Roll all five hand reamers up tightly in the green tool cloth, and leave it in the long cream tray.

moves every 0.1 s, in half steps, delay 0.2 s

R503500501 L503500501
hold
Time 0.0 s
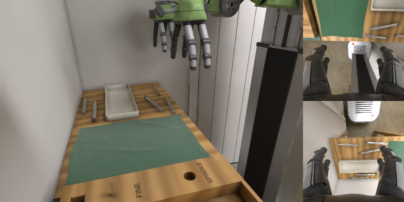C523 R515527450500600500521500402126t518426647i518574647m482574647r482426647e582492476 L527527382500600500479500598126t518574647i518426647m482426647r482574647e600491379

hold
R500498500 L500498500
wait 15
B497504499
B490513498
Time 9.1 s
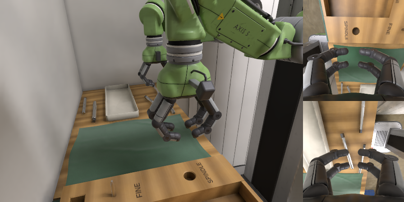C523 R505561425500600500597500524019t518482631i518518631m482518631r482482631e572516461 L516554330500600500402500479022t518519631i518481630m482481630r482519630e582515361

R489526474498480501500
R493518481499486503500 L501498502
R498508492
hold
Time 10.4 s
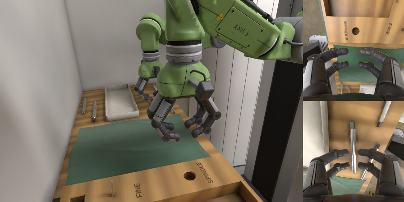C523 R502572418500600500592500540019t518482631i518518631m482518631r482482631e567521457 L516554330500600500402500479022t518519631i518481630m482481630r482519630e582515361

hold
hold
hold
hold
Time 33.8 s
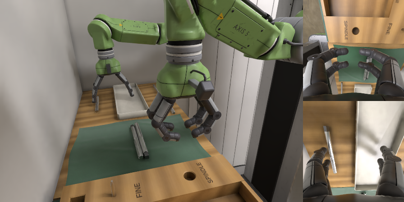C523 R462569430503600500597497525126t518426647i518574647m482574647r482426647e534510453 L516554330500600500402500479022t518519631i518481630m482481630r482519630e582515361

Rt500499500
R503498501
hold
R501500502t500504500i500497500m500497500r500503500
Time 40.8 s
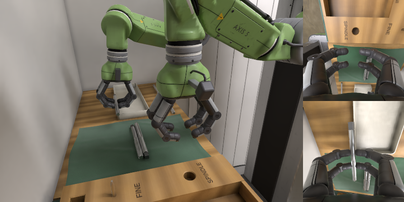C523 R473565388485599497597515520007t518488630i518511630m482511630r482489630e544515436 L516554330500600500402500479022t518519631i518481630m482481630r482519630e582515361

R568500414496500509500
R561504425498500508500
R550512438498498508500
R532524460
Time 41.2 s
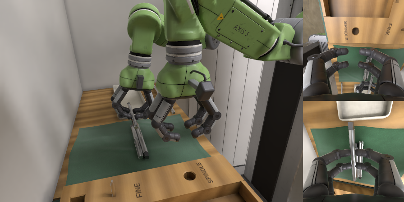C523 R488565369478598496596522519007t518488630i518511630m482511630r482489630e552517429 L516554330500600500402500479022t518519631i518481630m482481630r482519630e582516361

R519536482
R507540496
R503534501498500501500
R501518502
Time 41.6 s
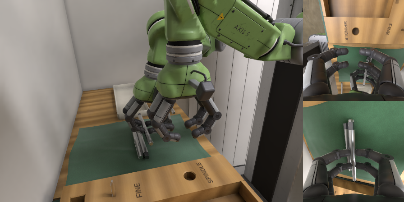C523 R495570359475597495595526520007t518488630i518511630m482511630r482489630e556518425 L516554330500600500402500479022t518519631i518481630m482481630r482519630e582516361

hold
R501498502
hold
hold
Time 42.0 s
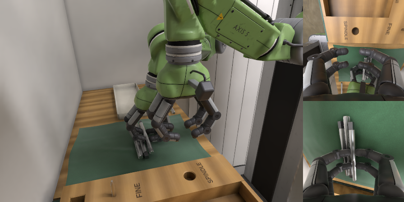C523 R495575359475597495594526520007t518488630i518511630m482511630r482489630e556520425 L516554330500600500402500479022t518519631i518481630m482481630r482519630e582516361

R502498503
hold
hold
hold
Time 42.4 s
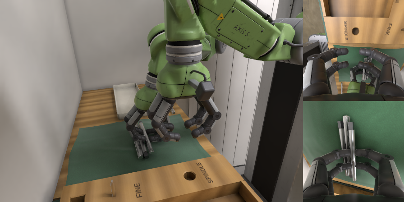C523 R495575359475597495594526520007t518488630i518511630m482511630r482489630e556520425 L516554330500600500402500479022t518519631i518481630m482481630r482519630e582516361

hold
Ri500495498m500494497r500506497
Rt500501499i500498499m500498499r500503499
Rt500499500i500501500m500501500r500499500
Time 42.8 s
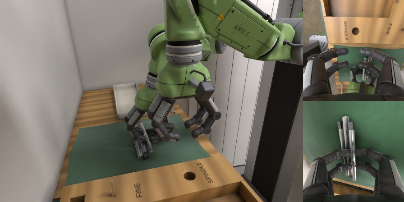C523 R495575359475597495594526520007t518488630i518511630m482511630r482489630e556520425 L516554330500600500402500479022t518519631i518481630m482481630r482519630e582516361

hold
Rt500498500i500502500m500501500r500498500
Rt500498500m500502500r500498500
Rt500496500i500505500m500505500r500495500
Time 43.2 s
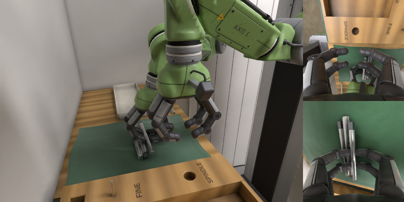C523 R495575359475597495594526520010t518486630i518512630m482513630r482487630e556520425 L516554330500600500402500479022t518519631i518481630m482481630r482519630e582516361

Ri500505500
Rm500503500
Rt500499500
Rt500499501
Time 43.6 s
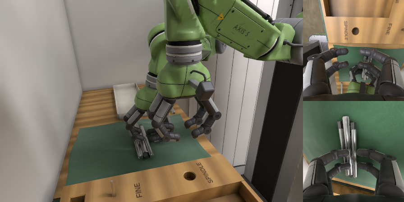C523 R495575359475597495594526520017t518483630i518516630m482516630r482484630e556520425 L516554330500600500402500479022t518519631i518481630m482481630r482519630e582516361

R502480503
R504460507
R514456531501502497500
R525468562502504492500
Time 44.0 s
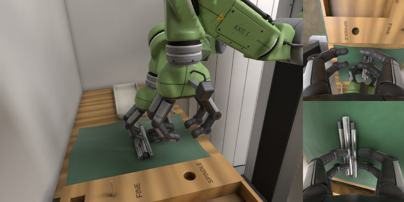C523 R495574359475597495595526520020t518482630i518518630m482517630r482483630e556520425 L516554330500600501402500479022t518519631i518481630m482481630r482519630e582516361

R533482585502504487500
R538492596503504485500
R541500601504506484500
R541502601505506485500
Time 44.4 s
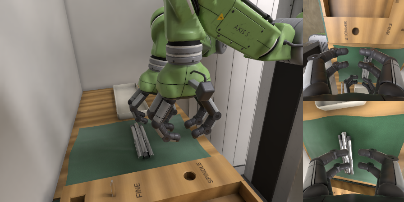C523 R499567370479598495596522518020t518482631i518518630m482517630r482482630e559522432 L516554330500600501402500479022t518519631i518481630m482481630r482519630e582515361

R541502601505506485500
R541500601505504485500
R539500598504504486500
R537502594504504486500
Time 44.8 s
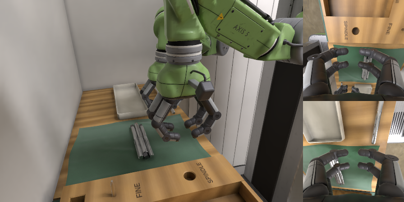C523 R508567391489599497598512515020t518482631i518518630m482518630r482482630e566526446 L516554330500600501402500479022t518519631i518481630m482481630r482519630e582516361

R531502577504504486500
R522502554504504491500
R513502530e510486513 Le500502500
R504500511502500496500
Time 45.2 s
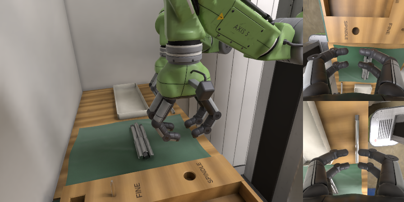C523 R516567409497600498599503512020t518482631i518518630m482518630r482482630e574527458 L516554330500600501402500479022t518519631i518481630m482481630r482519630e582516361

hold
hold
hold
hold
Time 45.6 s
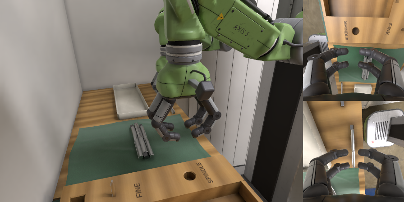C523 R517567413500600500599500511020t518482631i518518630m482518630r482482630e575525459 L516554330500600500402500479022t518519631i518481630m482481630r482519630e582516361

R503516501
R503534498
R502538496501498502500
R502536499
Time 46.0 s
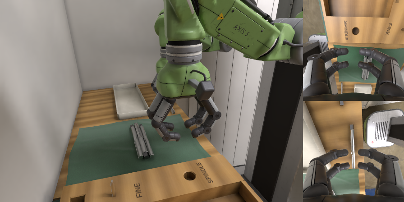C523 R517569413501600500599499511020t518482631i518518630m482518630r482482630e575525459 L516554330500600500402500479022t518519631i518481630m482481630r482519630e582516361

R503532501
R501526502
R501514502
hold
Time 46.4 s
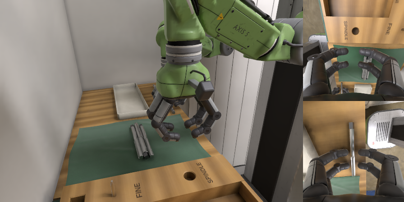C523 R517577412500600501599500512020t518482631i518518630m482518630r482482630e576529460 L516554330500600500402500479022t518519631i518481630m482481630r482519630e582516361

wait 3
R501502502
hold
hold
Rt500505500i500496500m500496500r500504500
hold
Ri500496501m500496501r500504501
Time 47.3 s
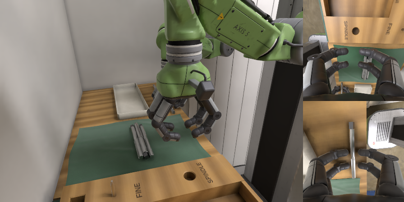C523 R517578412500600500599500512020t518482630i518518630m482518630r482483630e576530460 L516554330500600500402500479022t518519631i518481630m482481630r482519630e582516361

Rt500503501i500496501m500496501r500504501
Rt500503501i500496501m500496501r500504501
Rt500503500i500495500m500495500r500505500
Rt500499499i500499499m500499499r500501499
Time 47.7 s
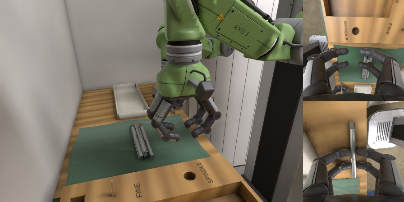C523 R517578412500600500599500512010t518487631i518513631m482513631r482487631e576530460 L516554330500600500402500479022t518519631i518481630m482481630r482519630e582516361

Rt500501498i500496497m500496497r500504497
Rt500503497i500493496m500493496r500507496
Rt500505497i500492496m500492496r500508496
Ri500493497
Ri500494497
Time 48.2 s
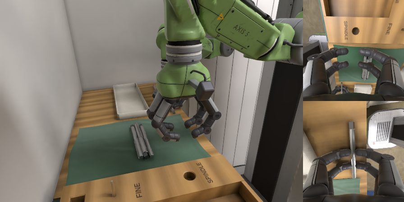C523 R517578412500600500599500512007t518488630i518511630m482511630r482488630e576530460 L516554330500600500402500479022t518519631i518481630m482481630r482519630e582516361

Rt500504498
Rm500494497
hold
R503494501
R503484501
R500464500
R499444498
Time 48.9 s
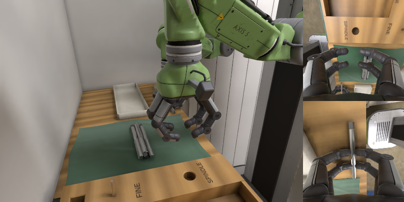C523 R517578412500600500599500512006t518488630i518510630m482511630r482489630e576530460 L516554330500600500402500479022t518519631i518481630m482481630r482519630e582516361

R492440482
R476454451500498500500
R464472426500496500500
R458486413500496500500
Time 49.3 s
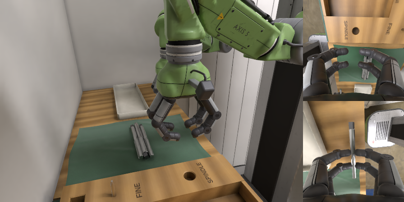C523 R516567409500600500599500512006t518488630i518510630m482511630r482489630e574526458 L516554330500600500402500479022t518519631i518481630m482481630r482519630e582516361

R455494408498496501500
R455496408498496501500
R456494410498496501500
R456494410497496502500
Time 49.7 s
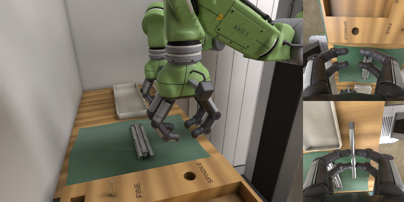C523 R507565391500600501599500515006t518488630i518510630m482511630r482489630e562521445 L516554330500600500402500479022t518519631i518481630m482481630r482519630e582516361

R456496410497496502500
R455496411497496502500
R459500418497496502500
R468508433
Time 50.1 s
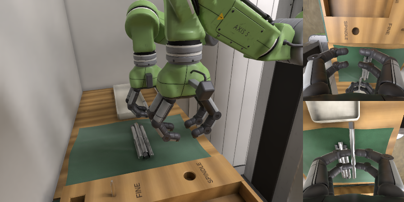C523 R497565372501600501598499518006t518488630i518510630m482511630r482489630e550514429 L516554330500600500402500479022t518519631i518481630m482481630r482519630e582516361

R479520457497498502500
R490532478
R495536491
R499536498
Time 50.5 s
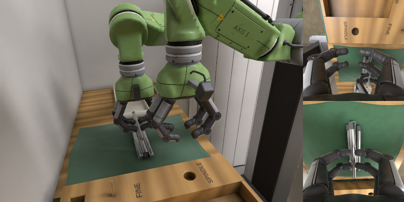C523 R491568359501600501598499520006t518488630i518510630m482511630r482489630e542503417 L516554330500600500402500479022t518519631i518481630m482481630r482519630e582516361

R501526502
R502514503
hold
hold
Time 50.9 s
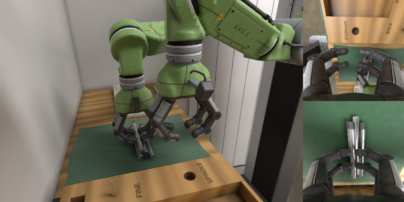C523 R490575358501600500598499520006t518488630i518510630m482511630r482489630e541504416 L516554330500600500402500479022t518519631i518481630m482481630r482519630e582516361

hold
Rt500502499i500497499m500497499r500504498
Rt500501500i500499500m500499500r500501500
Rt500499500i500501500m500501500r500499500
Rt500498500i500502500m500502500r500498500
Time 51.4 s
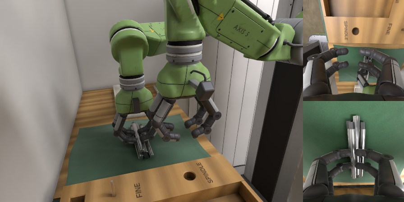C523 R490575358500600500598500520006t518488630i518510630m482511630r482489630e541504416 L516554330500600500402500479022t518519631i518481630m482481630r482519630e582516361

Rt500497500i500502500m500502500
Rt500497500i500503500m500503500r500497500
Rt500496500i500507501m500506501r500496500
Ri500507501m500507501r500496500
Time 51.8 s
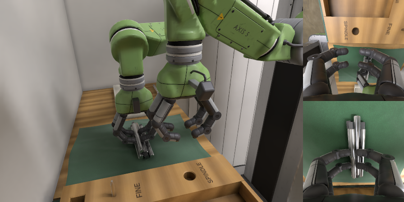C523 R490575358500600500598500520009t518486630i518512630m482512630r482487631e541504416 L516554330500600500402500479022t518519631i518481630m482481630r482519630e582516361

Ri500507501m500506501
Rm500505501
R503486505
R503464510i500499500
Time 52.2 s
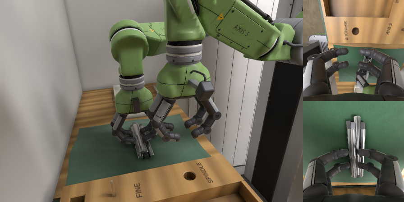C523 R490575358500600500598500520020t518482630i518518630m482518630r482483630e541504416 L516554330500600500402500479022t518519631i518481630m482481630r482519630e582516361

R506456531m500499500
R512466565i500498500m500498500
R517482597500502500500m500497500
R518492610
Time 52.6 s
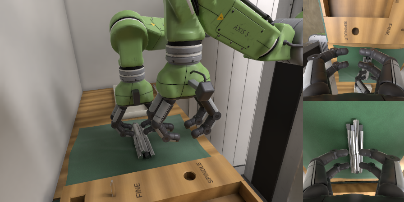C523 R490569360500600500598500520022t518482630i518519630m482521631r482482630e542506418 L516554330500600501402500479022t518519631i518481630m482481630r482519630e582516361

R520500613
R520502613
R520500613
R520500613503502498500
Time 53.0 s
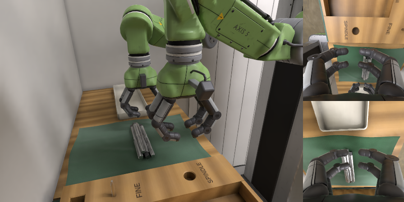C523 R494567382499600498598501519021t518482630i518518630m482518631r482482630e550517434 L516554330500600501402500479022t518519631i518481630m482481630r482519630e582516361

R520502613
R520502613
R520500613
R518500614502502499500
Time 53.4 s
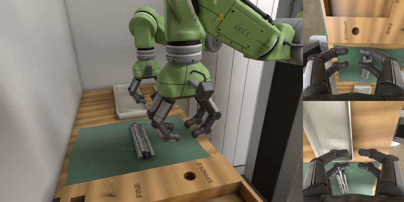C523 R498567405499600499598501518021t518482630i518518630m482518631r482482630e560523449 L516554330500600501402500479022t518519631i518481630m482481630r482519630e582516361

R518502614
R520502613
R521500611
R519500607503502501500
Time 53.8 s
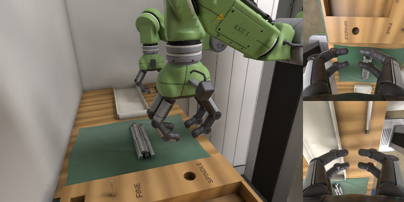C523 R502567429499600499598501518021t518482630i518518630m482518631r482482630e570525461 L516554330500600501402500479022t518519631i518481630m482481630r482519630e582516361

R515500593
R514502571
R509500543
R504500519
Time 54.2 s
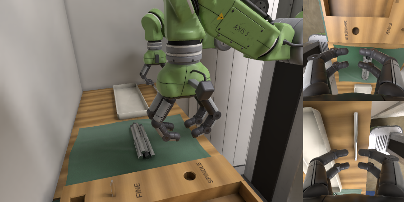C523 R506567450499600499599501517021t518482630i518518630m482518631r482482630e579525468 L516554330500600501402500479022t518519631i518481630m482481630r482519630e582516361

R501500506502500499500
hold
hold
R500516504e500500500 Le500502500
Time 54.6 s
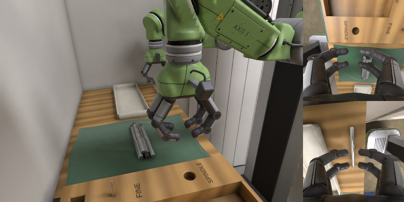C523 R507567456499600499599501517021t518482630i518518630m482518631r482482630e581524469 L516554330500600500402500479022t518519631i518481630m482481630r482519630e582516361

R500532507500502500500
R501538509
R500534507
R500532504
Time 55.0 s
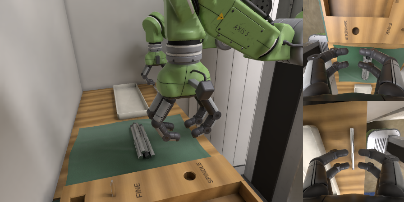C523 R506571456500600500599500516021t518482630i518518630m482518631r482482630e581525469 L516554330500600500402500479022t518519631i518481630m482481630r482519630e582516361

R501526502
R503516501
hold
hold
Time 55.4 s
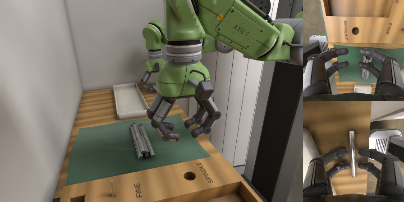C523 R506578457500600500599500516021t518482630i518518630m482518631r482482630e581528469 L516554330500600500402500479022t518519631i518481630m482481630r482519630e582516361

hold
Rt500502500i500498500m500498500r500502500
Rt500504500i500495500m500495500r500505500
hold
Rt500504500i500496500m500495500r500505500
Ri500496500m500496500r500505500
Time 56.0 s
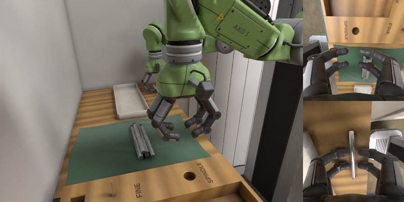C523 R506578457500600500599500516017t518483630i518517630m482516630r482484630e582528469 L516554330500600500402500479022t518519631i518481630m482481630r482519630e582516361

Rt500503501i500496501m500496501
Rt500503501i500496501m500498501r500500501
Rt500504500i500498500m500501500r500499500
Rt500500499i500498499m500497499r500503499
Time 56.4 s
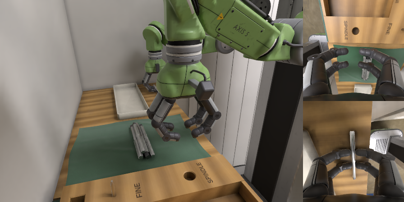C523 R506578457499600500599501516008t518487630i518512630m482511630r482488630e582528469 L516554330500600500402500479022t518519631i518481630m482481630r482519630e582516361

Rt500502497i500495496m500494496r500507496
Rt500504497i500492495m500491495r500510495
hold
Ri500493497r500508496
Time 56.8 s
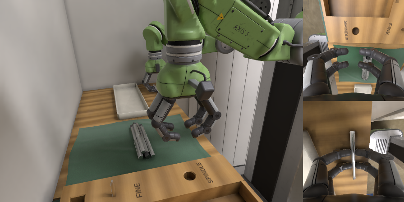C523 R506578457500600500599500516006t518488630i518510630m482510630r482489630e582528469 L516554330500600500402500479022t518519631i518481630m482481630r482519630e582516361

Rt500503498
Rm500493497
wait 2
R502490499 L511498523
R502476499 L523496547
R501456502500500500500 L534496570
R502446503 L540496581
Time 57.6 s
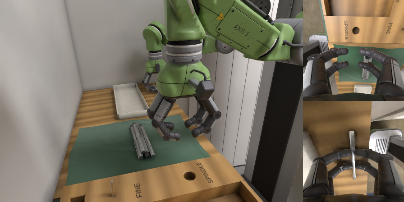C523 R506578457500600500599500516005t518489630i518510630m482510630r482489630e582528469 L516554332500600500402500479022t518519631i518481630m482481630r482519630e583516362

R501448502 L534496570
R500460500 L525498550
R499476498 L512500525
hold
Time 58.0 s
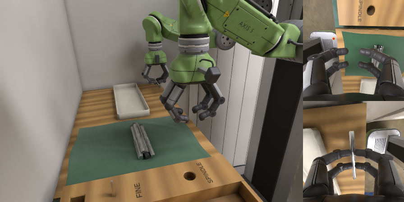C523 R506569457500600500599500516005t518488630i518509630m482510630r482489630e581524469 L523554345499600500402499480022t518519631i518481630m482481630r482519630e593517368

hold
L501498502500500500500
hold
L503498501
